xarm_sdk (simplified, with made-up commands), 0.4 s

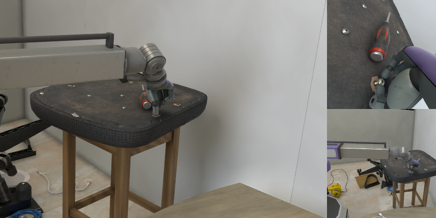R 560 732 208, 18 4 -98, -21 98 0, 2, tips 18 32 104, 18 63 104, 7 36 86, -9 32 78, -18 32 69. Camera 964 -712 783, -24 90 -35, 96 28 7
arm.set_servo_cartesian([559.6, 732.2, 207.7, 179.9, 10.6, -168.0])
arm.set_gripper_position(20)
arm.move_thumb(18.1, 32.4, 103.9)
arm.move_index(18.2, 62.8, 104.2)
arm.move_middle(6.7, 36.3, 85.9)
arm.move_ring(-9.0, 31.6, 78.1)
arm.move_little(-18.2, 32.5, 69.1)

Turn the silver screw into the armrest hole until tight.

arm.set_servo_cartesian([560.1, 733.0, 206.3, 179.9, 10.6, -168.0])
arm.move_thumb(18.0, 32.4, 104.0)
arm.move_index(18.3, 62.1, 104.1)
arm.move_middle(6.6, 36.6, 86.2)
arm.move_ring(-9.1, 31.6, 77.3)
arm.move_little(-18.0, 32.5, 70.0)
